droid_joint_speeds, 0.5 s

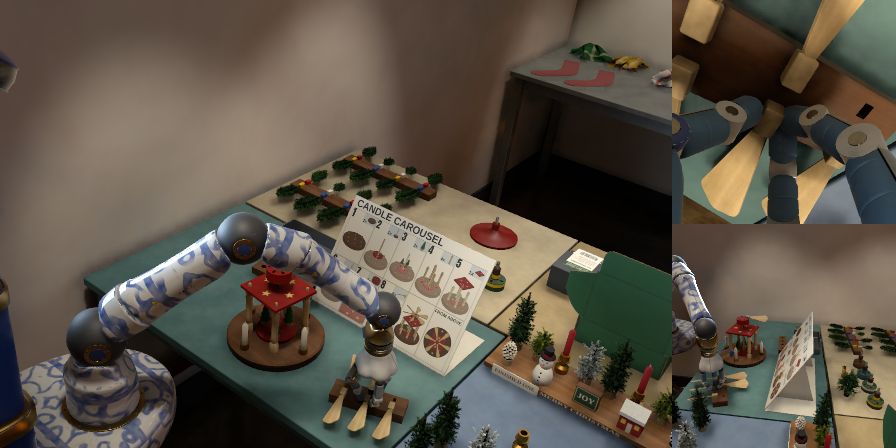R joints 36 47 -8 80 10 52 22, 490 -360 779, 5 1 -100, 35 -94 1, 8, tips 0 -23 146, 6 2 147, -6 2 147. Torso joints 431. Base. Camera -565 -992 1937, 69 51 -51, 63 -77 9

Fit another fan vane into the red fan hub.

[-0.02, -0.10, -0.02, -0.02, -0.02, 0.12, 0.03, 0.96, 0.000, 0.002, -0.001, -0.002, -0.002, -0.002, 0.002, -0.002, -0.002, 0.000, 0.000, 0.000, 0.000]
